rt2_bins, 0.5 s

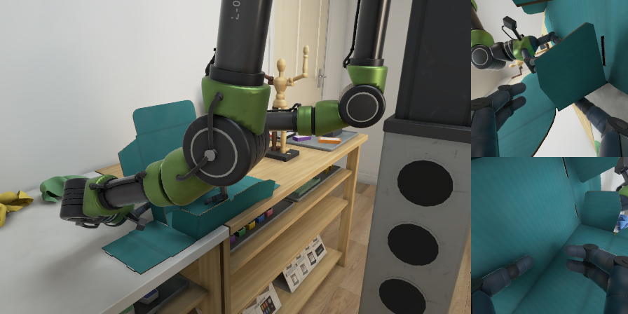R 435 -12 24, 32 59 -74, 34 66 67, 42, tips 0 -30 129, 12 29 131, -12 29 131. L 478 99 79, 12 -99 -6, 43 11 -89, 71, tips 0 45 144, 12 -43 145, -12 -43 145. Base. Camera -161 576 436, 58 -75 -32, -79 -61 -1

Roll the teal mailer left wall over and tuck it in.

0 128 128 128 128 128 128 135 128 128 128 128 128 128 128 128 128 136 167 125 128 138 128 113 128 128 128 128 128 128 128 128 128 128 128 128
